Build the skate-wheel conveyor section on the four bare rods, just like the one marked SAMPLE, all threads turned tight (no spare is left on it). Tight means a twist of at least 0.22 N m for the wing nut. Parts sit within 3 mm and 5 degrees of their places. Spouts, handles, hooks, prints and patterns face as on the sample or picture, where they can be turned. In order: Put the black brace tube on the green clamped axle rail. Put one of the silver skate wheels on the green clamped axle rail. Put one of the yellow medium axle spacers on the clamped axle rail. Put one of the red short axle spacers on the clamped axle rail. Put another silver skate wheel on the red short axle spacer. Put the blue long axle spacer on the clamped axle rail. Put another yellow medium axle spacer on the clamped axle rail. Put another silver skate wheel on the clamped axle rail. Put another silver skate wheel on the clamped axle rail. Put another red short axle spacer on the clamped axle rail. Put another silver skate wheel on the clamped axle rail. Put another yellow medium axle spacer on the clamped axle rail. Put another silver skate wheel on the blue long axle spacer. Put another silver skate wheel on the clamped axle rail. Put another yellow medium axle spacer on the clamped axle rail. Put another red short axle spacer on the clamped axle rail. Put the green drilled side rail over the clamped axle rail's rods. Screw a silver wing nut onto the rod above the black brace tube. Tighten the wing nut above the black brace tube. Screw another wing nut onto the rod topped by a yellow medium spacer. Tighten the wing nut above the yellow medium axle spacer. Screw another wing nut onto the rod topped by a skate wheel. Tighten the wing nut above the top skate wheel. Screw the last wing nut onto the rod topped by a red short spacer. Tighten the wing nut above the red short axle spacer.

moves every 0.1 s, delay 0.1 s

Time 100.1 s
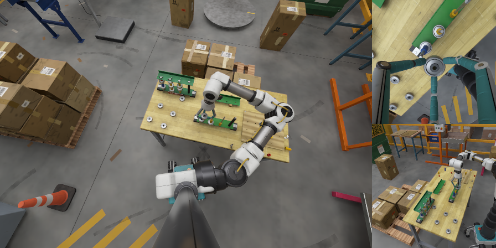C569 R531708349499600500495500400041t500474699i524514699m476514699e612652323

R572490499
R569495499
R563500499
R549505499
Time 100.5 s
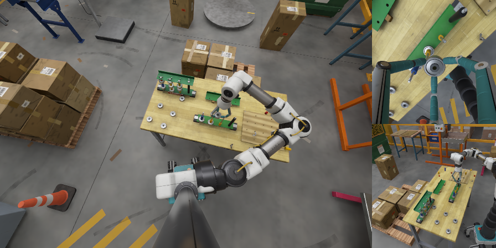C569 R550706349499600500495500400041t500474699i524514699m476514699e625652305

R534508499
R518507499
R508504499
hold
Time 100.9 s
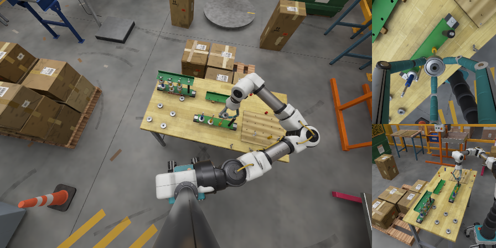C569 R564708349499600500495500400041t500474699i524514699m476514699e631652294

hold
hold
R499502500t500513497i482490494
R498506501
R498509501
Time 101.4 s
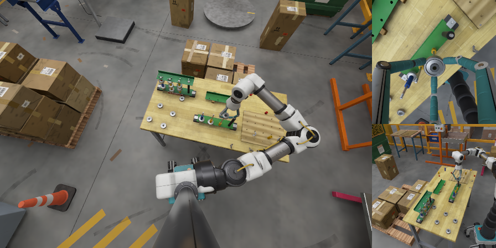C569 R564709349500600500495500400041t500474699i524514699m476514699e631652294

R498511500
R499516499
R499523498
R499532499
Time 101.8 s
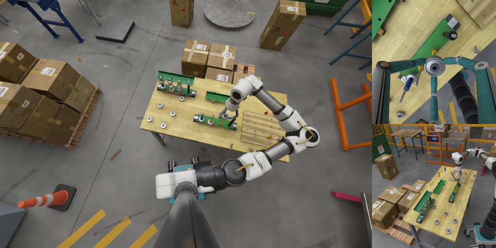C569 R564712350500600500495500400041t500474699i523514699m476514699e631653294

R499540499
R499544499
R499546499
R499543499
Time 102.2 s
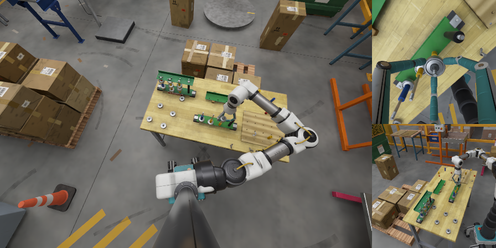C569 R564725350500600500495500400041t500475699i523515699m476514699e631656293

R499539499e502505496
R499530499t500512497i483488494m519491494e501503497
R499522499e501500498
Re501499498
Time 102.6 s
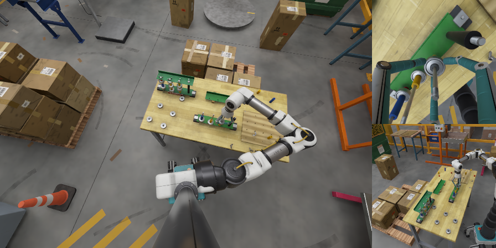C569 R564737350500600500495500400041t500475699i523515699m476514699e631658293

hold
R498500499
Ri482490494m517489494
hold
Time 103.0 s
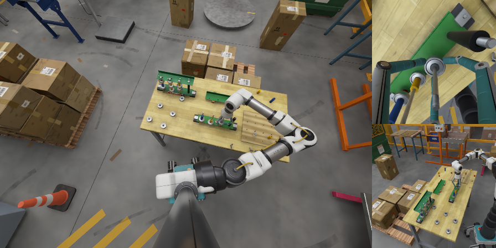C569 R564740350500600500495500400041t500475699i524514699m477515699e631657293

R499499499
Rt500509498i486492496m513492496
Rt500503499i495497499m505498499
Rt500499500i501500500m500501500
Rt500499500i501500500m499501500
Rt500498500i502501500m499501500
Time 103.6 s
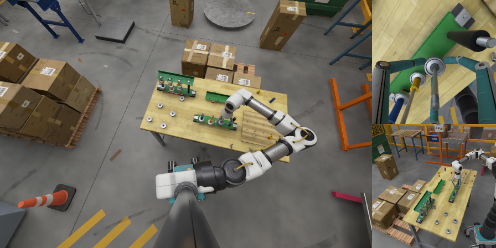C569 R564740350500600500495500400045t500473699i526515699m475516699e631657293

Rt500498500i502501500m498501500
Rt500494500i505503500m495502500
Rt500492500i506503500m494503500
Rt500493500
hold
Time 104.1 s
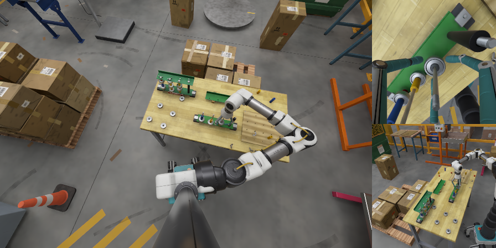C569 R564740350500600500495500400058t500465699i531518699m470518699e631657293

R499497498
R499491499m499500500
R499482499
R498467499
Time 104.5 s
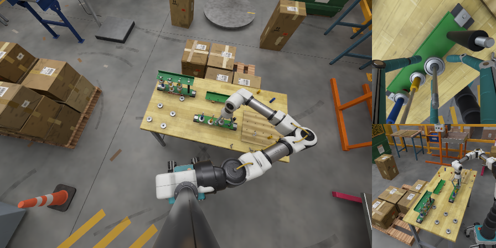C569 R564739350500600500495500400061t500463699i532519699m468519699e631657293

R496453500
R492440500
R487433502
R476433504
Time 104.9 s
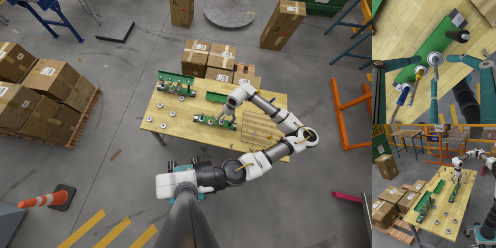C569 R563725350500600500495500400061t500463699i532519699m468519699e631655293

R465439508
R451454511
R439470515
R431485516
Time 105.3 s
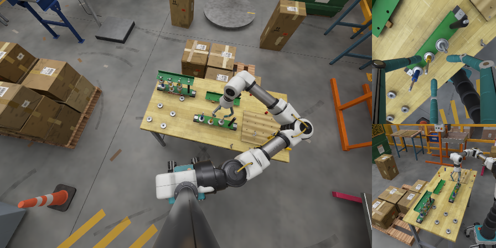C569 R552707353500600500495500400061t500463699i532519699m468519699e626652303

R427493518e455496556
R427498518
R427502518
R428509517
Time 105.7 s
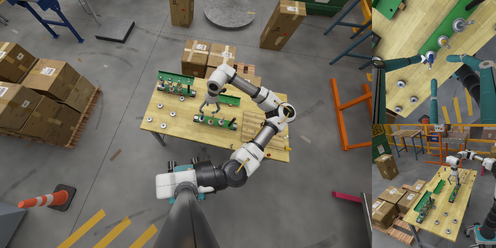C569 R531705359500600500495500400061t500463699i532519699m468519699e612651322

R430517517
R433527516
R437535515
R440542514
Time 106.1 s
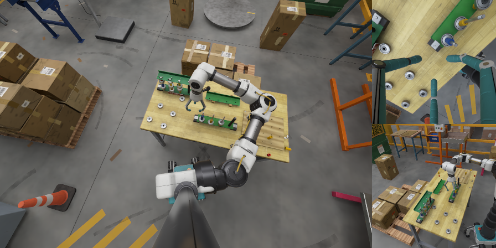C569 R510711365500600499495499400061t500463699i532519699m468519699e594652336

R442545514
R443546513
R443546513
R443546513
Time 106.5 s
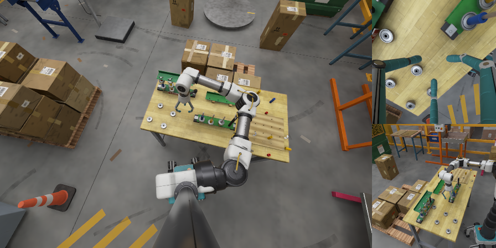C569 R494723369500600499495499400061t500463699i532519699m468519699e578658344

R444546514
R448546512
R454543511
R468538507
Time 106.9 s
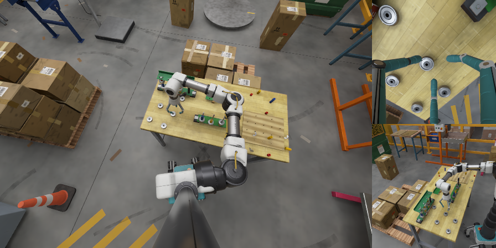C569 R476740374500600499495499400061t500463699i532519699m468519699e562666348

R481530503
R492519501
hold
hold
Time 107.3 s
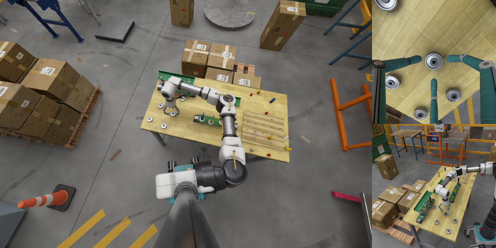C569 R470749376500600500495500400061t500463699i532519699m468519699e554671348

hold
hold
R499507498
R499514498
R499520498
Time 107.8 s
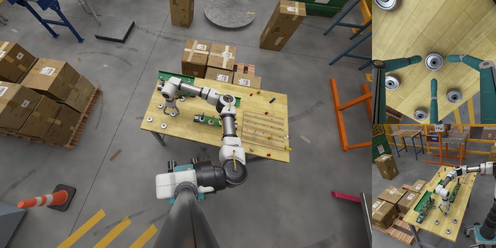C569 R470750376500600500495500400061t500463699i532519699m468519699e554671348

R499520499
R500515499
hold
hold
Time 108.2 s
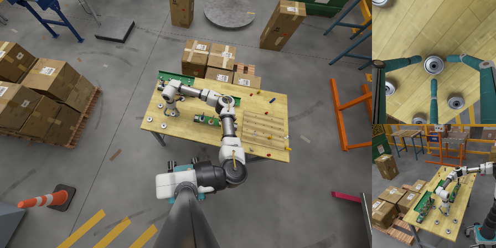C569 R470756375500600500495500400061t500463699i532519699m468519699e554674348

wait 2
Rt500502500i498499500m502499500
Rt500504500i496498500m504498500
hold
Rt500504500i496498500m503498500
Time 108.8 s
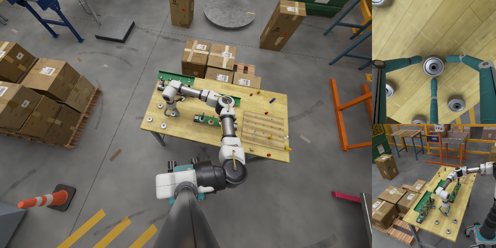C569 R470757375500600500495500400060t500464699i532518699m469518699e554675348

Rt500504500i496498500m504498500
Rt500504500i496498500
Rt500504500i496497500m503498500
Rt500504500i496497500m503498500
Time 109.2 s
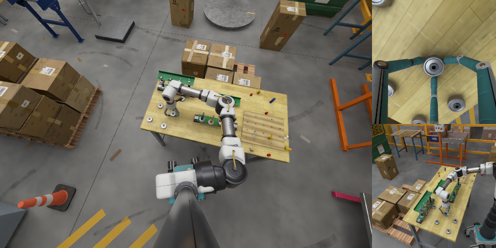C569 R470757375500600500495500400047t500470699i526515699m474515699e554675348

Rt500499500i501500500m503498500
Rt500504499i494497498m505497499
R499499499t500509498i487493496m512493497
Rt500515496i481489494m516491495
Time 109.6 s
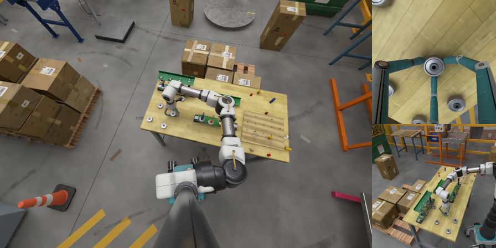C569 R470757376500600500495500400045t500471699i525515699m475514699e554675348

R499498499i483489495m517491495
R499494499t500512497
R499487499
R502477498m517490495
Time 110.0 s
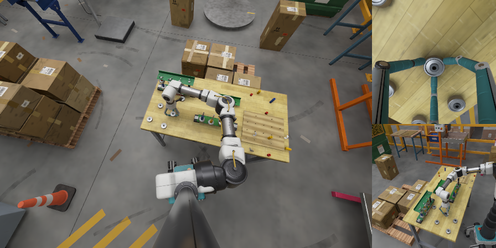C569 R470757375500600500495500400042t500473698i523514699m476514699e554675348

R507468496e511481503
R521461493e526479501
R535456489e539477498
R547454486500501500500
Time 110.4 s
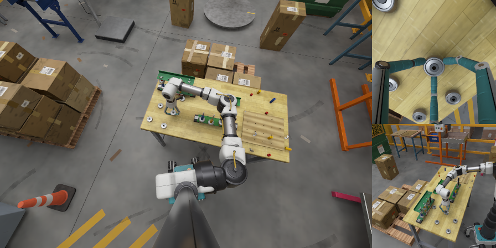C569 R472749375500600500495500400042t500473698i523514699m476514699e557670348

R552453484
R554453483
R554452483
R554453483499501499500
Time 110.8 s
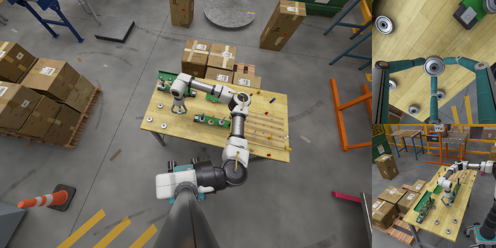C569 R487735371499600501494501400042t500473698i524514699m476514699e573663346

R554452483
R554453483
R555453483500501500500
R557458482
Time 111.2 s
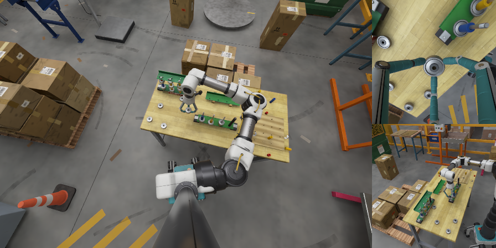C569 R504720366499600500493500400042t500473698i524514699m476514699e588657340

R561465481500502499500
R564476480
R566486480499502499500
R564494480m517491494
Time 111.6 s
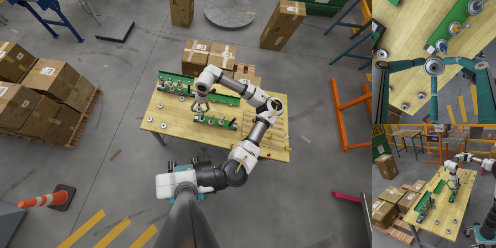C569 R520710361499600501492501400042t500473698i524514699m476514699e604652330

R559499481
R547501485e538500457
R534501488e528498466
R519500493
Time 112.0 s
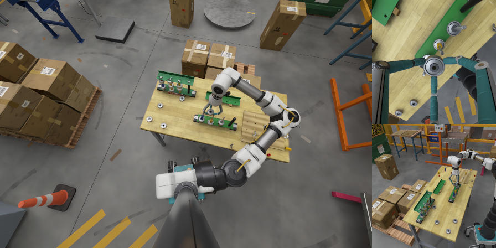C569 R541708355499600500491500400042t500473699i524514699m477514699e618652315

R509499496
hold
hold
R499499499
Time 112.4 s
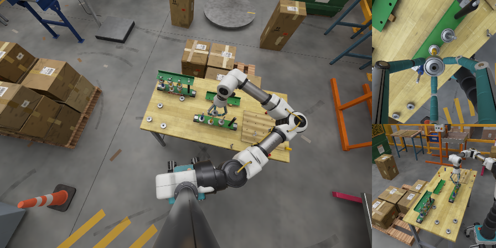C569 R546707353500600500491500400042t500473699i524514699m477514699e621651310

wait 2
R498503499
R498507499
R499510499
R499512499
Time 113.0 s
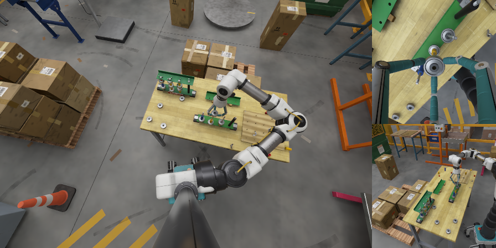C569 R546709354500600500491500400042t500473699i524514699m477514699e621651311

R499519498
R499527498
R499537498
R499543499
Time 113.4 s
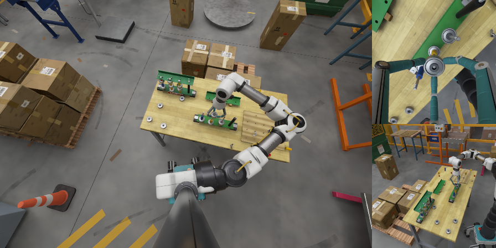C569 R546715354500600500491500400042t500473699i524514699m477514699e622653310

R499545499
R499542499
R499534499
R498524499
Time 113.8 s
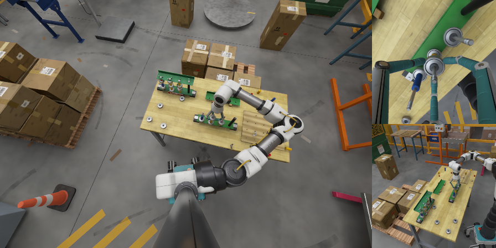C569 R546728354500600500491500400042t500473699i524514699m477514699e622657309

R499513498
hold
R499501499501501500500
hold
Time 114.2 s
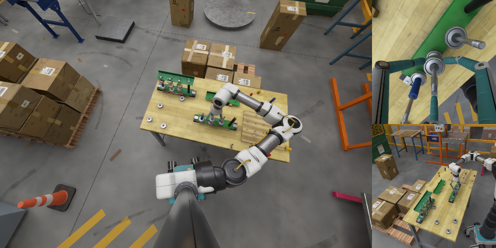C569 R546734353500600500491500400042t500473699i524514699m477514699e622660309

hold
R499499499500500500500
Rt500509498i487492496m512493496
Rt500503499i496497499m504498499
Rt500499500i501500500m499500500
Rt500499500i501501500m499500500
Rt500498500i501501500m499501500
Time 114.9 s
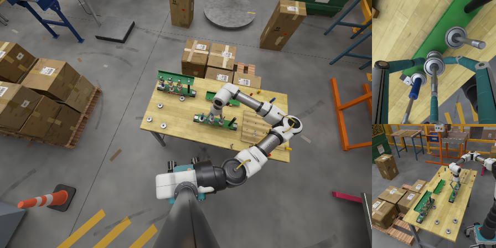C569 R546734354500600500490500400044t500472699i525515699m476515699e622660309

Rt500498500i502501500m498501500
Rt500495500i505502500m495503500
Rt500495500
Rt500496501m496502501
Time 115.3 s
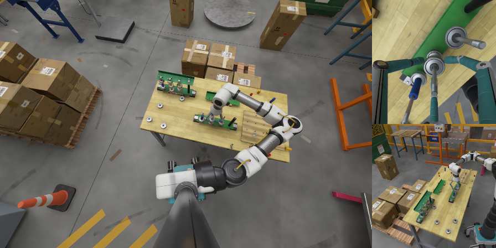C569 R546734354500600500490500400051t500469699i528516699m473516699e622660309

Rt500498501
R499498499i501501500
R499491499
R500483498
R508470493
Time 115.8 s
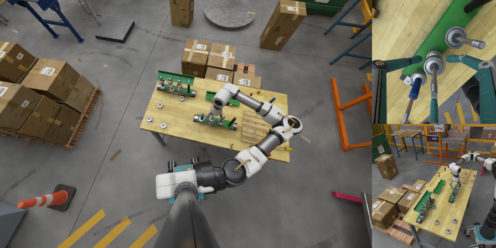C569 R546734354500600500490500400059t500464700i531518699m469519700e622660309

R518461487
R530453480e524481463
R540450474
R546453470
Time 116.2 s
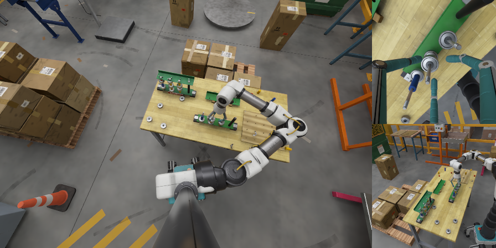C569 R550724351500600500490500401059t500464700i531518699m469518700e626656304

R551460467
R555476465
R559492463
R561507461
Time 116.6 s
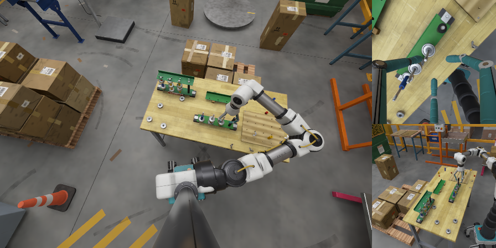C569 R566711342499600501490501400059t500464700i531518699m469518700e634652286

R561517461
R560522462
R559526462
R559528463
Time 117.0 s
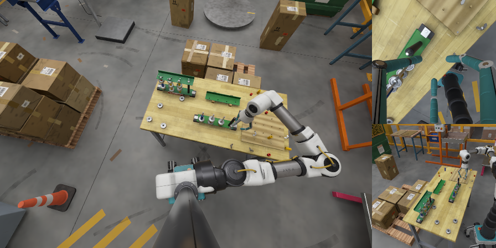C569 R584715331499600500490500400059t500464700i531518699m469518700e639650260

R559529463e492492426
R559529463e489495430
R559530463e486496438
R558530463e485496443
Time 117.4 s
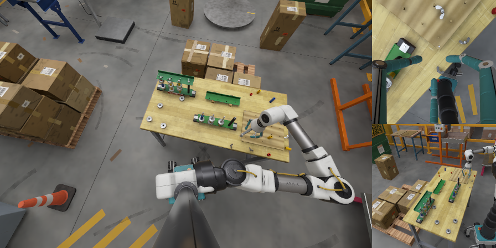C569 R603725320499600500490500400059t500464700i531518699m469518700e637648237

R558530463e484497450
R559529463e484498455
R559529463e485499461
R559529463e487501469
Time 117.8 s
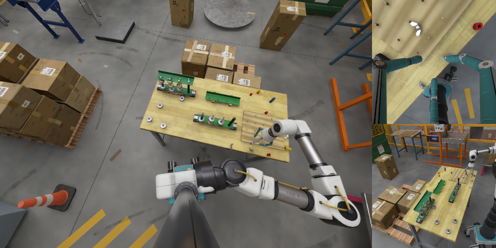C569 R622734309499600500490500400059t500464700i531518699m469518700e632647221

R558529464e489503476
R555528466e491505481
R551526469e493506486
R541520475e495506490
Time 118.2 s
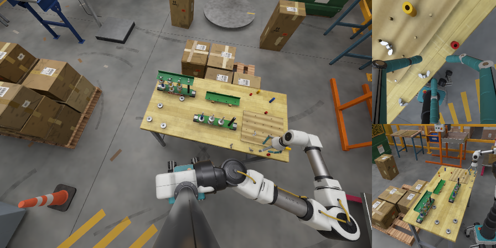C569 R638743299499600500490500400059t500464700i531518699m469518700e628648212

R530515481e498506496
R517508489
hold
hold
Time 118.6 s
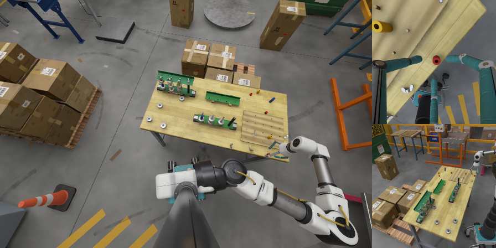C569 R651750291499600501490500401059t500464700i531518699m469518700e626649209

R500499500
R499499500
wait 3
R498499501
R498499502
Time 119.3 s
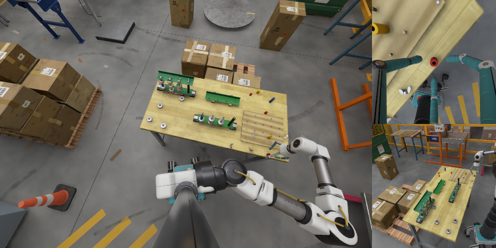C569 R652751290499600500490500400059t500464700i531518699m469518700e626649208

hold
hold
R499498501
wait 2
R499506500t500506500i496498501m505497500
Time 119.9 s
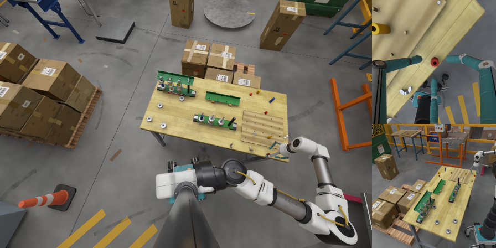C569 R652751291500600500490500400059t500464700i531518699m469518700e626649209

R499513499t500511500i491495501m510494500
R499518499t500511500i490494500m510494500
R500519499t500504499i495497499m505497499
R499513499t500509498i490494497m510494497
